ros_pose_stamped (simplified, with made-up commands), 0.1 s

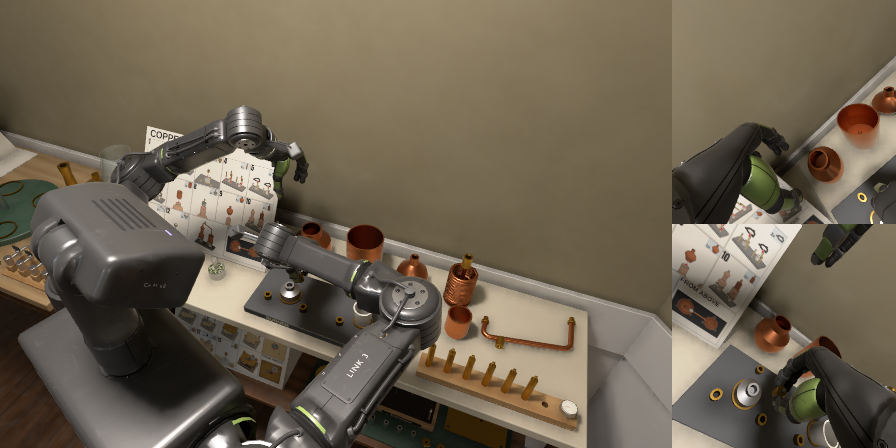R 432 136 115, 0 0 -100, 95 32 0, 10, tips 15 34 124, 24 59 125, 6 60 125, -10 43 56, -22 41 51. L 517 245 266, 0 0 -100, -98 -19 0, 58, tips 15 -10 124, 23 -83 126, 6 -83 125, -10 -40 66, -21 -39 60. Base. Camera -34 -410 909, 55 51 -67, 68 -73 1
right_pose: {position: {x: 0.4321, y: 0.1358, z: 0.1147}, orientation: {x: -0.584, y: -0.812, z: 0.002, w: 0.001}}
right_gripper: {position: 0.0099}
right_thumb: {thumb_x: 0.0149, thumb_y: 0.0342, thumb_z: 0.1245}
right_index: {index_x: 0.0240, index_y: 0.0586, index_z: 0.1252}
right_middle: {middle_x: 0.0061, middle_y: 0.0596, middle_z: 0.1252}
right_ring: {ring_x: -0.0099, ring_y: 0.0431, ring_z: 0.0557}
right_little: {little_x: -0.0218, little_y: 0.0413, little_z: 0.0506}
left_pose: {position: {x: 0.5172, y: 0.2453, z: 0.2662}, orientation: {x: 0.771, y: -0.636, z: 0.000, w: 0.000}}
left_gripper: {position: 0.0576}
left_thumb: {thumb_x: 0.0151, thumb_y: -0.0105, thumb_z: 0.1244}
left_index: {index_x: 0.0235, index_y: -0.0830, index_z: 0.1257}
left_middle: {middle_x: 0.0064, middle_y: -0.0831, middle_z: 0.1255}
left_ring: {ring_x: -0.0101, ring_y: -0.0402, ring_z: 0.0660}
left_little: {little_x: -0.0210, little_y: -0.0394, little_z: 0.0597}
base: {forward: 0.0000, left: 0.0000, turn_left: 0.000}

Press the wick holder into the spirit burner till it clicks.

right_pose: {position: {x: 0.4259, y: 0.1580, z: 0.1048}, orientation: {x: -0.583, y: -0.812, z: 0.001, w: -0.003}}
right_gripper: {position: 0.0000}
right_thumb: {thumb_x: 0.0153, thumb_y: 0.0455, thumb_z: 0.1212}
right_index: {index_x: 0.0229, index_y: 0.0537, index_z: 0.1236}
right_middle: {middle_x: 0.0061, middle_y: 0.0535, middle_z: 0.1226}
right_ring: {ring_x: -0.0102, ring_y: 0.0425, ring_z: 0.0559}
right_little: {little_x: -0.0212, little_y: 0.0409, little_z: 0.0509}
left_pose: {position: {x: 0.5172, y: 0.2451, z: 0.2663}, orientation: {x: 0.771, y: -0.636, z: 0.000, w: 0.000}}
left_gripper: {position: 0.0580}
left_thumb: {thumb_x: 0.0152, thumb_y: -0.0105, thumb_z: 0.1244}
left_index: {index_x: 0.0235, index_y: -0.0831, index_z: 0.1257}
left_middle: {middle_x: 0.0064, middle_y: -0.0837, middle_z: 0.1255}
left_ring: {ring_x: -0.0102, ring_y: -0.0403, ring_z: 0.0652}
left_little: {little_x: -0.0207, little_y: -0.0394, little_z: 0.0599}
